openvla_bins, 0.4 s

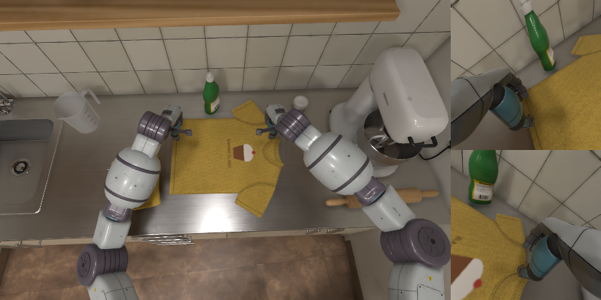R 181 -88 1011, 0 41 91, -2 -91 41, 47, tips 21 24 153, 30 91 155, 6 91 154. L -193 -82 1009, 0 42 91, 1 91 -42, 47, tips 22 -24 153, 30 -91 155, 6 -92 154. Camera 941, 0 -41 -91

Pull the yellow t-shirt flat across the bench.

128 129 131 128 128 128 100 128 128 128 128 128 128 128 128 128 128 129 132 128 128 128 100 128 128 128 128 128 128 128 128 128
